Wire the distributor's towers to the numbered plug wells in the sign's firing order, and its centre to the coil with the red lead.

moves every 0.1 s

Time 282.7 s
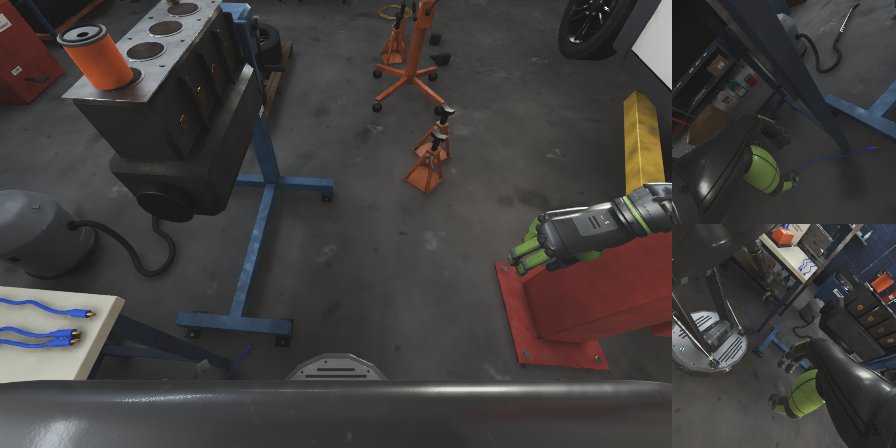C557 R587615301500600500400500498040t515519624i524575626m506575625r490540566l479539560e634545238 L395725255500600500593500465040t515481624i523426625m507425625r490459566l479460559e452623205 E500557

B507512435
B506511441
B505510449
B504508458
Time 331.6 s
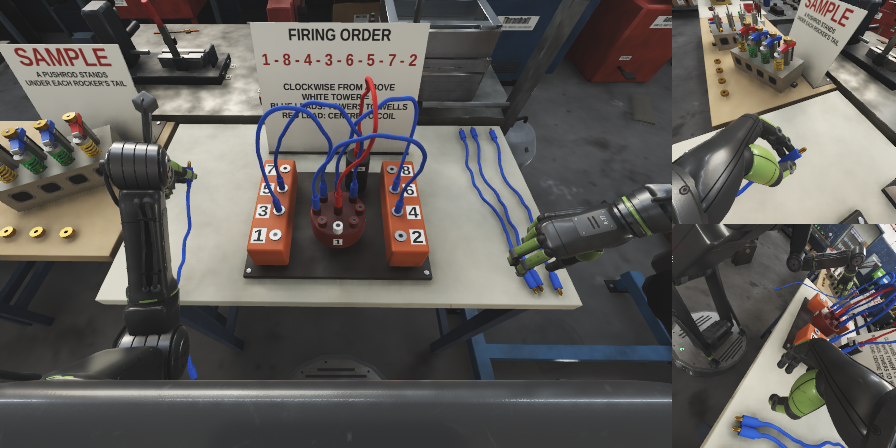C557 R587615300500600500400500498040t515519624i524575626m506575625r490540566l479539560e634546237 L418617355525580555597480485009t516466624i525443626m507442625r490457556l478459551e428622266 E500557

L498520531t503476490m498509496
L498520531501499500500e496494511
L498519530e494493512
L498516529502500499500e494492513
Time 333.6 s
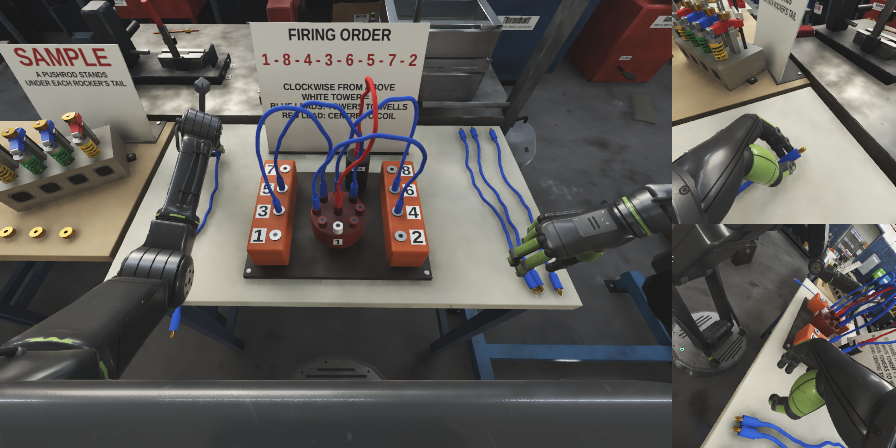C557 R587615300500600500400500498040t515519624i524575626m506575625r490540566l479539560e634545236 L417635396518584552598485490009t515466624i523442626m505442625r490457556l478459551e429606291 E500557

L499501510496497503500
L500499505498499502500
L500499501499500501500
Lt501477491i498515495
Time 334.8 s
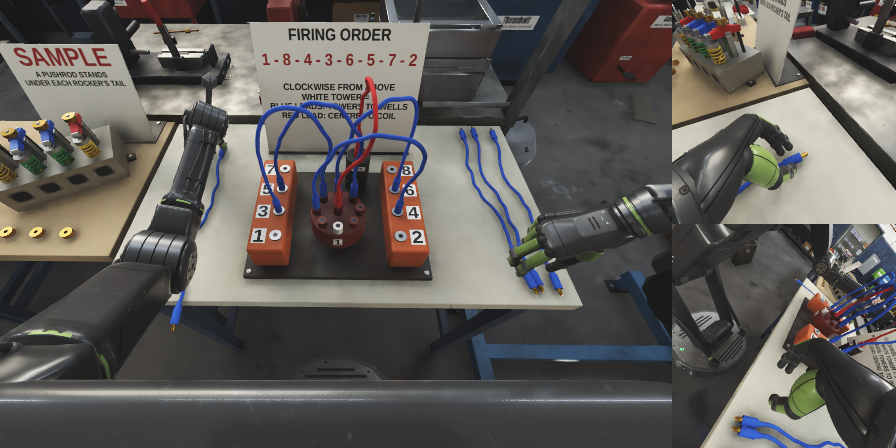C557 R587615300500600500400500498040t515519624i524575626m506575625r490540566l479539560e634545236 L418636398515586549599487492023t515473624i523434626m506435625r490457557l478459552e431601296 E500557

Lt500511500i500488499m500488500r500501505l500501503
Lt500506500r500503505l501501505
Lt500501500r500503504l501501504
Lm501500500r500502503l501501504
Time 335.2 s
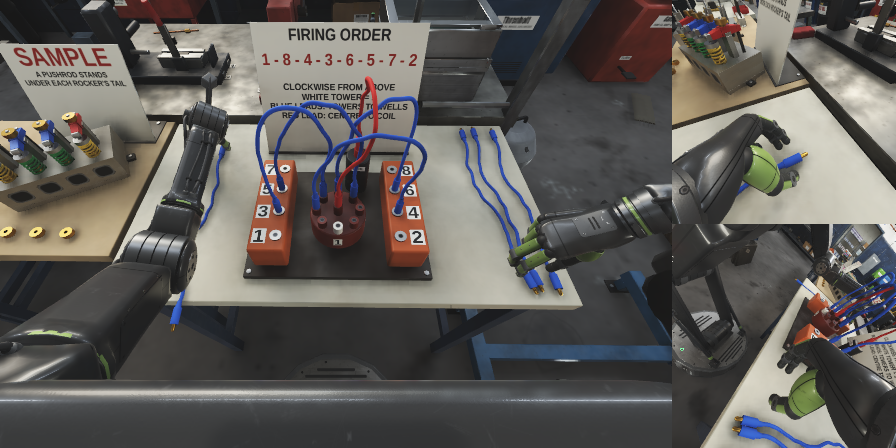C557 R587615300500600500400500498040t515519624i524575626m506575625r490540566l479539560e634545236 L418636398515586549599487492041t515481624i523425625m506425625r490460563l479461557e431601296 E500557

Li500501500r500500502
Lr500500502
Ll500500501
Lr500500502
L499497499
L499493499
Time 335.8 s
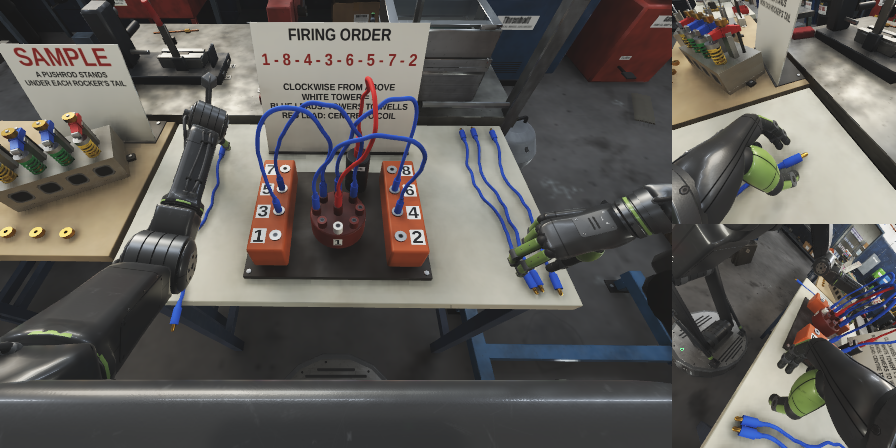C557 R587615300500600500400500498040t515519624i524575626m506575625r490540566l479539560e634545236 L417635398515586549599487492040t515481624i523426625m507426625r490460566l478461560e431601296 E500557

L499490498501502501500
L499489495503506502500
L498489491505510503500
L498488489507513504500
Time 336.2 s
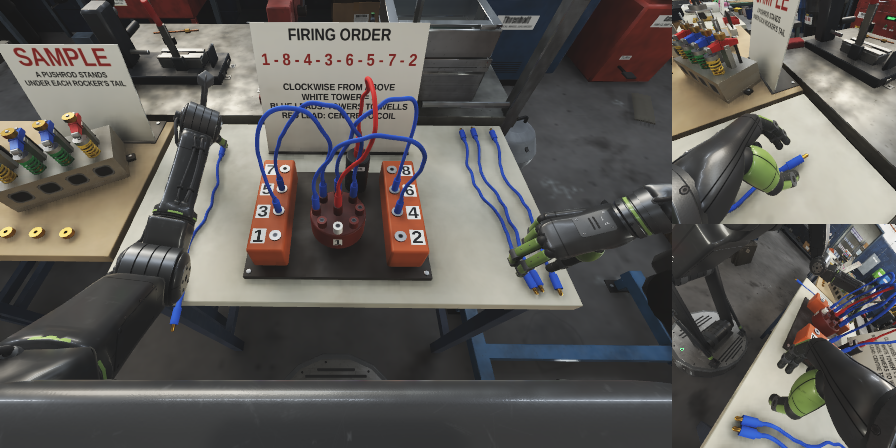C557 R587615300500600500400500498040t515519624i524575626m506575625r490540566l479539560e634545236 L417630396517584552598492481040t515481624i523426625m507426625r490460566l478461560e428605292 E500557

L499489487508515505500
L498491486507516506500
L498492485507516506500
L498493484507516506500
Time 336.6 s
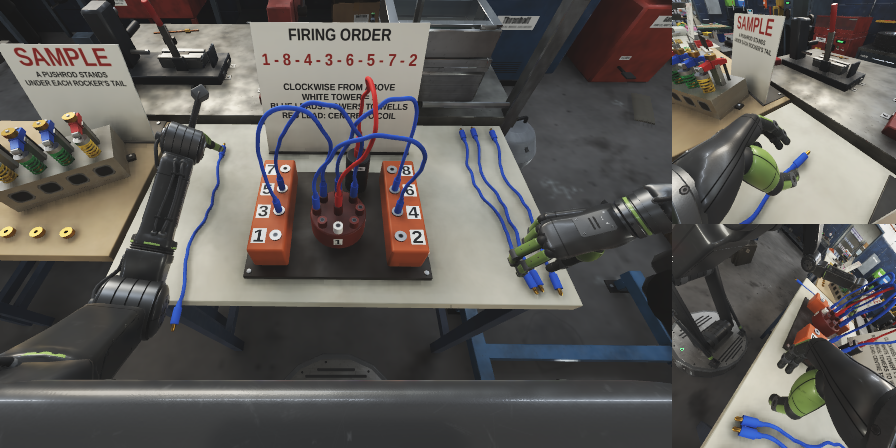C557 R587615300500600500400500498040t515519624i524575626m506575625r490540566l479539560e634545236 L418627390523580556591503458040t515481624i523426625m507426625r490460566l478461560e420611281 E500557

L498494483507516506500e474506473
L497494482507515506500e472502473
L497495482506515507500
L497496481506516507500
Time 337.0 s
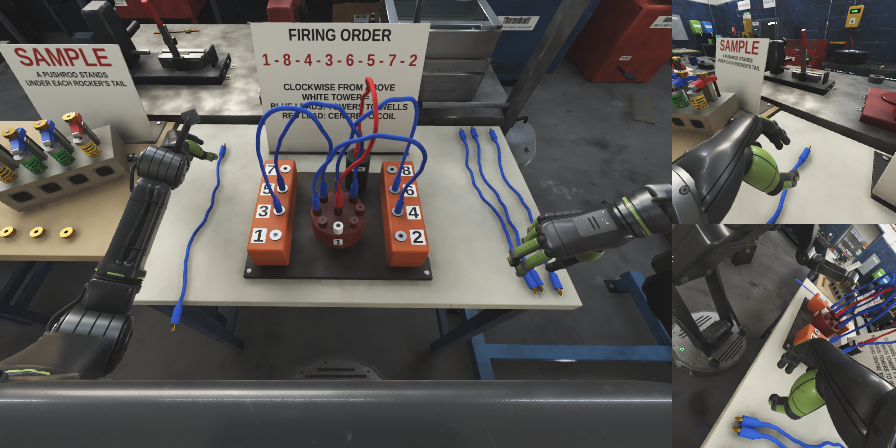C557 R587615300500600500400500498040t515519624i524575626m506575625r490540566l479539560e634545237 L417625383528577557577517439040t515481624i523426625m507426625r490460566l479461560e408613269 E500557

L497496481506516507500
L496496480505516507500
L496496479505516507500
L496497478505516508500
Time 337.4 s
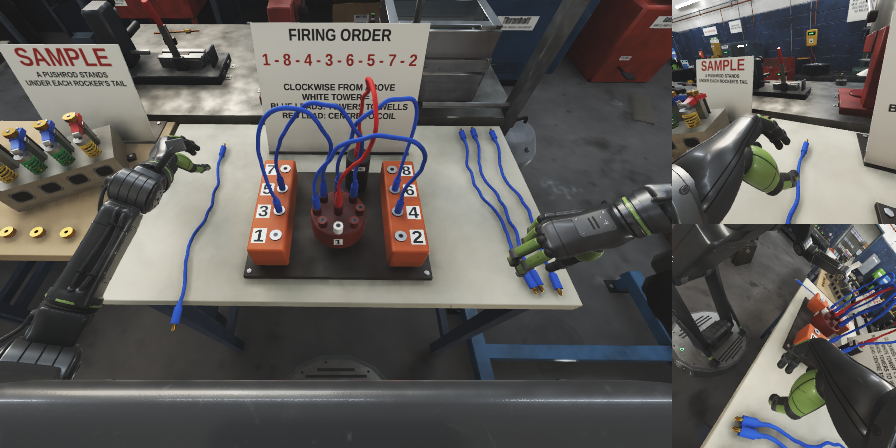C557 R588616300500600500400500498040t515519624i524575626m506575625r490540566l479539560e634546237 L416623374533576556557530424040t515481624i523426625m507426625r490460566l479461560e396609257 E500557

L496497478504515508500
L496497478504515508500
L496498478504516508500
L496498477503516508500
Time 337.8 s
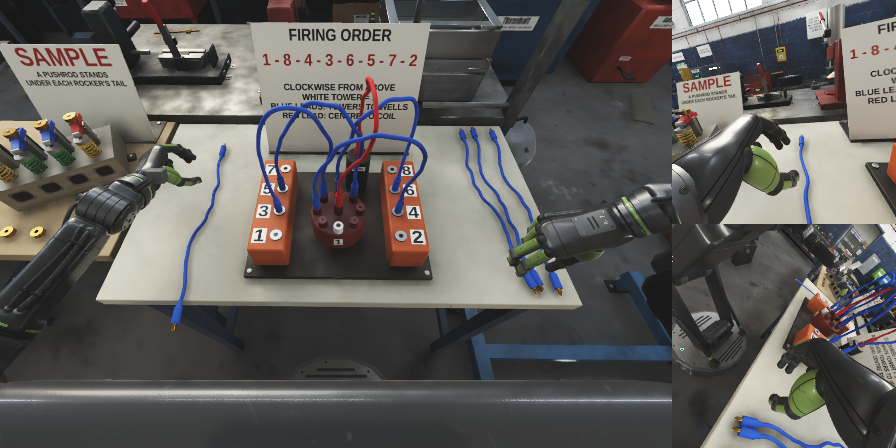C557 R588616300500600500400500498040t515519624i524575626m506575625r490540566l479539560e634546237 L415623364536578552534541415040t515481624i523426625m507426625r490460566l479461560e384599247 E500557

L496497476503516508500
L496498475503516508500
L496498475502516509500
L496499475502516509500
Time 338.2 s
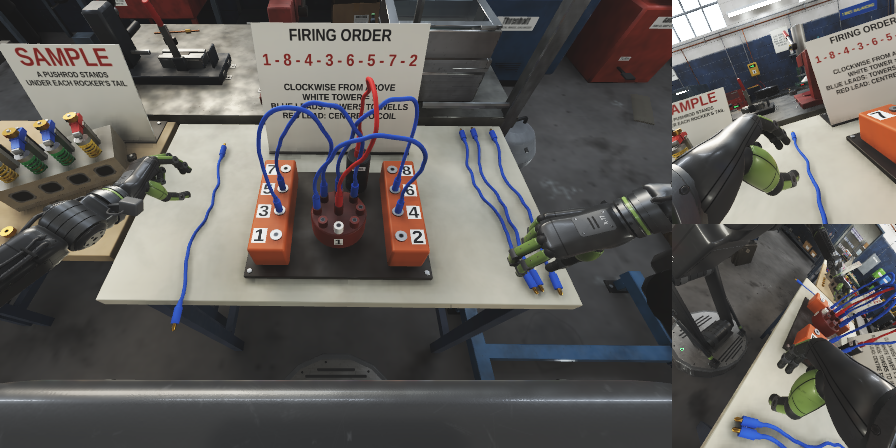C557 R588615300500600500400500498040t515519624i524575626m506575625r490540566l479539560e635546237 L413622354537581546506547412040t515481624i523426625m507426625r490460566l479461560e372581242 E500557

L496499474502516509500
L497499474501515509500
L497498473501516509500
L498498473501516508500
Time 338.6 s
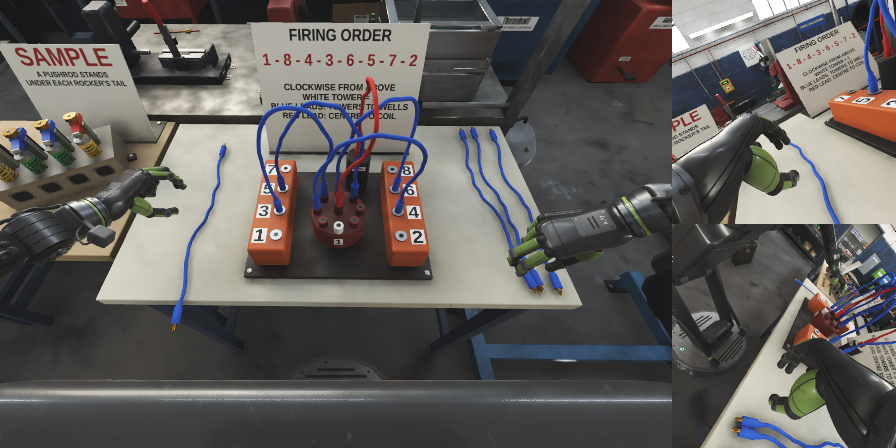C557 R588615300500600500400500498040t515519624i524575626m506575625r490540566l479539560e635546237 L412622342536585539479548415040t515481624i523426625m507426625r490460566l479461560e367561241 E500557

L498499472500516509500
L499500471500516509500
L499499471500516508500
L500499471499516509500
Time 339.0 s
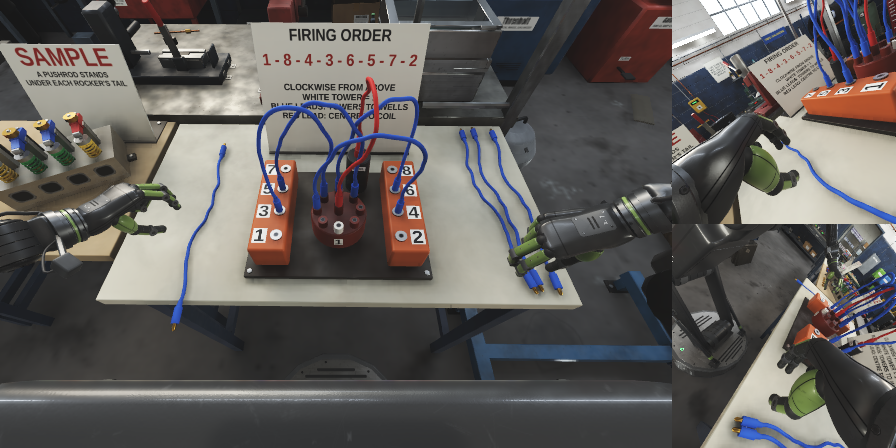C557 R588615300500600500400500498040t515519624i524575626m506575625r490540566l479539560e635546237 L411622330533589531453544423040t515481624i523426625m507426625r490460566l479461560e366547241 E500557

L500500472499516509500
L501500472499516508500
L502500472498516508500
L503500472498516508500
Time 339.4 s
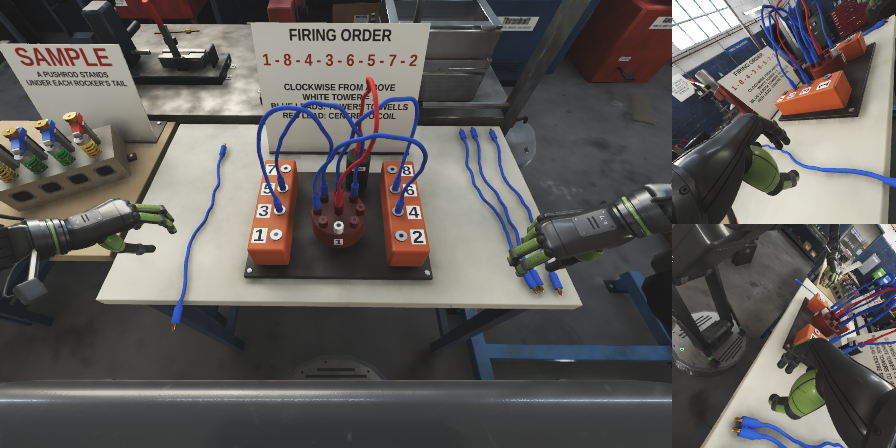C557 R588615300500600500400500498040t515519624i524575626m506575625r490540566l479539560e635546237 L412623318527594522431535436040t515481624i523426625m507426625r490460566l479461560e368535242 E500557

L503501472498516508500
L504501473498516508500
L505501474498516508500
L506501474498516508500
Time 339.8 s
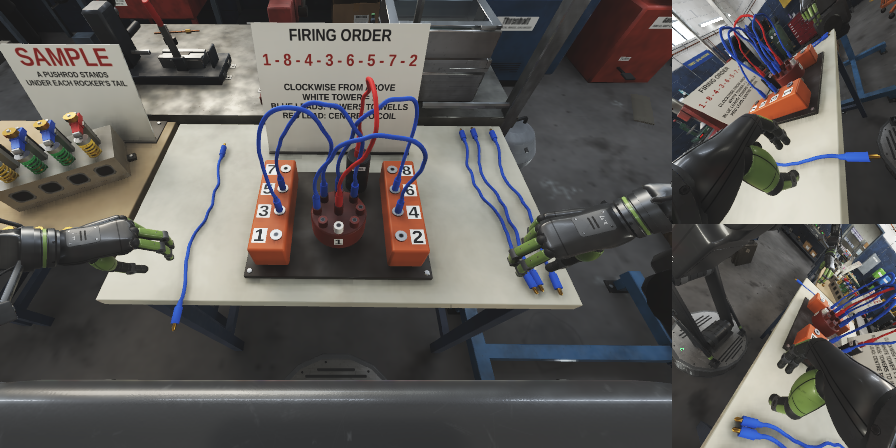C557 R588615300500600500400500498040t515519624i524575626m506575625r490540566l479539560e634546237 L413624305519597513414523455040t515481624i523426625m507426625r490460566l479461560e370526244 E500557

L507502474498517508500
L507503474497517508500
L508504476497516508500
L509504477497516507500
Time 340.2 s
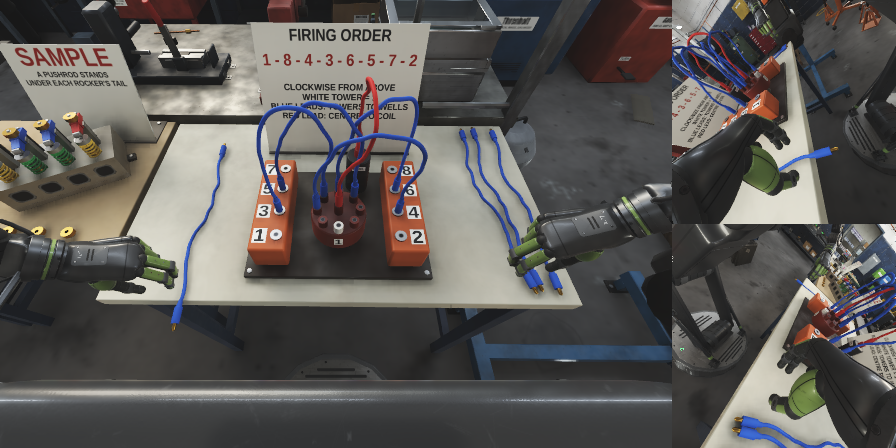C557 R588615300500600500400500498040t515519624i524575626m506575625r490540566l479539560e634546237 L416626294510599506403511477040t515481624i523426625m507426625r490460566l479461560e373519249 E500557

L508505479497515507500e510487519
L507506482497514507500
L507508487498512505500
L506510490498509504500
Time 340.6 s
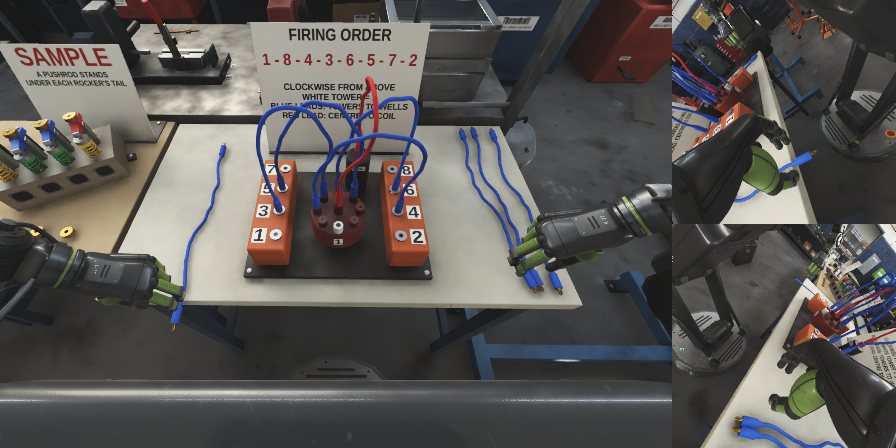C557 R587615300500600500400500498040t515519624i524575626m506575625r490540566l479539560e634546237 L419629287501600501400502497040t515481624i523426625m507426625r490460566l479461560e377516257 E500557

L503508493499505502500
L501503497500502501500
hold
hold
hold
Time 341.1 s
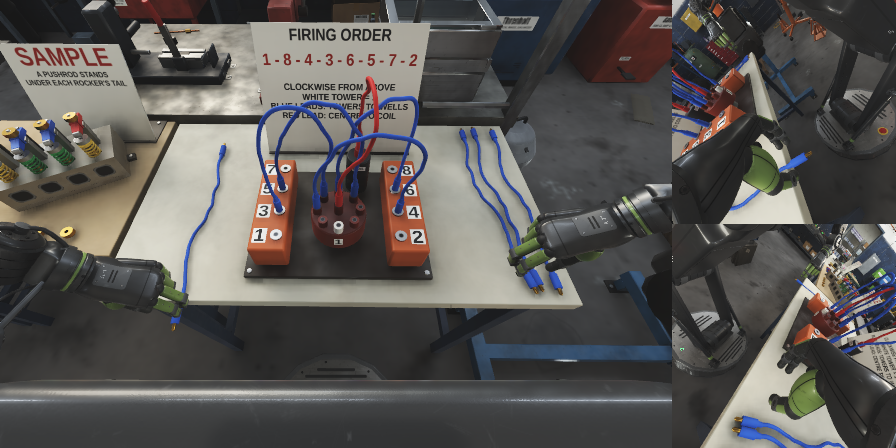C557 R588615300500600500400500498040t515519624i524575626m506575625r490540566l479539560e634546237 L420630286500600500400500500040t515481624i523426625m507426625r490460566l479461560e378516260 E500557

hold
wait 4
L501508501498500500500t500495500i500504500m500504500
L503516503496500500500
L503519503496500500500t500495500i500504500m500504500
